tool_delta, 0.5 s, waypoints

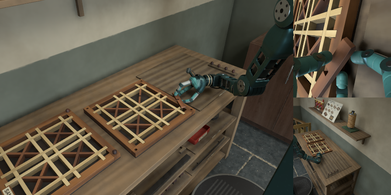R 164 713 957, -82 53 -22, 51 85 14, 32, tips 0 -26 152, 21 12 152, -20 12 153. Base. Camera 745, 0 60 80, 100 0 0

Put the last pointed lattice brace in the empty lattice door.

R500500500500500500474t500510500i494496501m506496501
